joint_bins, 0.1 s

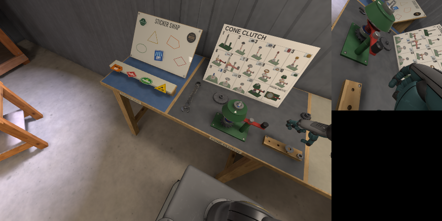R joints 86 34 67 105 6 50 -86, 454 -120 935, 7 -5 -100, 56 83 0, 29, tips 13 11 91, 13 67 92, 5 37 62. Torso joints 500. Base. Camera 1 194 1460, 48 28 -83, 50 -87 0

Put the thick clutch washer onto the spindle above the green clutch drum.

124 134 120 122 126 127 131 91 128 128 128 128 128 128 128 128 128 128 128 128 128
